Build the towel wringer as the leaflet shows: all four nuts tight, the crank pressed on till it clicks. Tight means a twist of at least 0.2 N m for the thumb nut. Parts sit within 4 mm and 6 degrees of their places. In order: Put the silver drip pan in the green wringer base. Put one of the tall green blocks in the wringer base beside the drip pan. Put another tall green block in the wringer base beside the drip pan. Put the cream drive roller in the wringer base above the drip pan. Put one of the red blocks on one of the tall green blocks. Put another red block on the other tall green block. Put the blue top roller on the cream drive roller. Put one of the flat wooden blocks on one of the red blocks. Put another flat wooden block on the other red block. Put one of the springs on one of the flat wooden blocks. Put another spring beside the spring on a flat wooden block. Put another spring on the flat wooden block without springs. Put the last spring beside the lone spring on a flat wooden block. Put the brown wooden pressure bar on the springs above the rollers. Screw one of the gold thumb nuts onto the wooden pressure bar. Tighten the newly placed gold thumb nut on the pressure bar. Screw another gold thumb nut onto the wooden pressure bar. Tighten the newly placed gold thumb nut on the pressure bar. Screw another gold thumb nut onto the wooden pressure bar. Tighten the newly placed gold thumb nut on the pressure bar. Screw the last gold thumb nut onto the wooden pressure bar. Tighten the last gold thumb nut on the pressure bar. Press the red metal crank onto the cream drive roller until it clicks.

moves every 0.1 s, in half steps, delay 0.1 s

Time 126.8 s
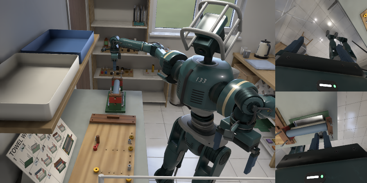C527 R466661647500600499494501600015e539616630 L584628390500600499447500585110e657594394

R485504544
R493502516
hold
hold
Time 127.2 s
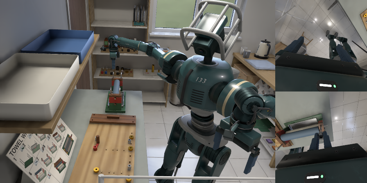C527 R463662655501600500496500600015e533615628 L584628390500600499447500585110e657594394

hold
hold
R496500498
hold
hold
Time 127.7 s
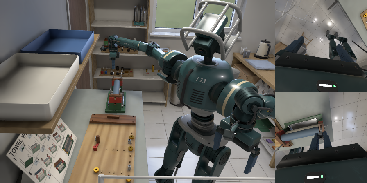C527 R463662655501600500496500600015e532615628 L584628390500600499447500585110e657594394

hold
R500510500
R501522498
R500524500
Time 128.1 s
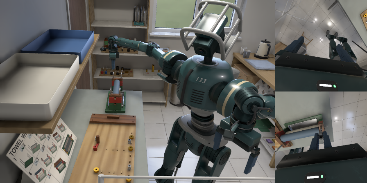C527 R463664655501600500496500600015e532615628 L584629390500600499447500585110e657594394

R500520500
R500518500
R500516500
R500518500
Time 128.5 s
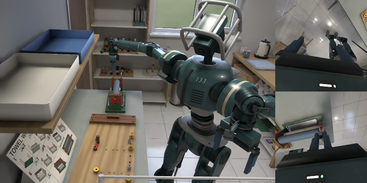C527 R463668655501600500496500600015e533615628 L584628390500600499447500585110e657594394

R500520500
R500522500
R500522500
R500514500
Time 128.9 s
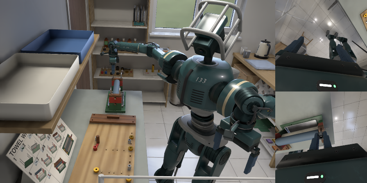C527 R463673655501600500496500600015e533616628 L584628390500600499447500585110e657594394

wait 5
R502500501
hold
hold
hold
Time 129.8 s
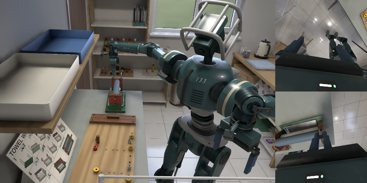C527 R463674655501600500496500600015e533616628 L584628390500600499447500585110e657594394

R500518500
R500534500e501510498
R500532500
R500522500
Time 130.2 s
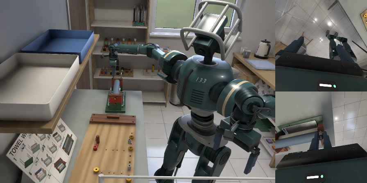C527 R463678655501600500496500600015e533617628 L584629390500600499447500585110e657594394

R500514500
R500510500500500500513
R500506500
hold
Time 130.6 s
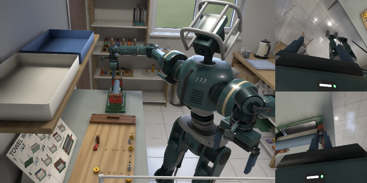C527 R463681655501600500496500600021e532617628 L584629390500600499447500585110e657594394

hold
hold
hold
R500454500
R500410496
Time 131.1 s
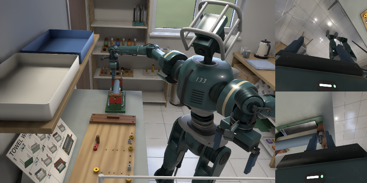C527 R463681655501600500496500600028e532617628 L584629390500600499447500585110e657594394

R498404471500504504500e520494504
R493424442499506508504e524502506
R487460416499508513500e530508507
R484492399498510514500e528510506
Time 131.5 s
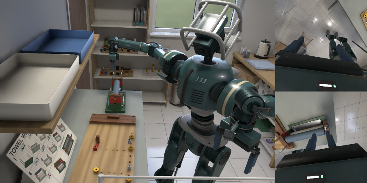C527 R462662647496600500499500600032e536616629 L584629390500600499447500585110e657594394

R481512391498510514500e518510504
R479520390497510512500e506508501
R479524390498510510500e492502499
R479526390498510510500e488502497
